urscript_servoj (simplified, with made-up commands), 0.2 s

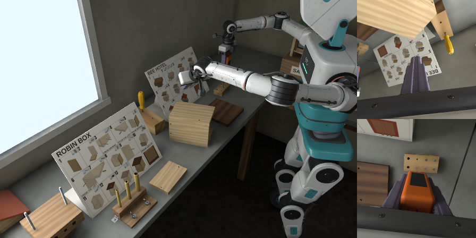R joints 95 65 -97 90 -88 88 52, 480 -407 167, 1 0 -100, -47 -88 -1, 42. L joints 111 31 -113 72 133 -45 -32, 657 68 314, 37 -60 -71, 85 52 0, 0. Torso joints 400. Base. Camera 492 1179 985, 14 -78 -61, -99 -17 -1
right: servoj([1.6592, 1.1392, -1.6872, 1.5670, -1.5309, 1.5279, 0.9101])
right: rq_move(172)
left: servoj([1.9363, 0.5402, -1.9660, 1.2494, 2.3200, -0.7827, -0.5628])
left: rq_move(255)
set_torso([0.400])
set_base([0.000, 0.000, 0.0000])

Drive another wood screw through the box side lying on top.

right: servoj([1.6503, 1.1369, -1.6909, 1.5623, -1.5320, 1.5212, 0.9078])
right: rq_move(191)
left: servoj([1.9344, 0.5370, -1.9653, 1.2446, 2.3209, -0.7842, -0.5639])
set_base([0.000, 0.000, -0.0003])
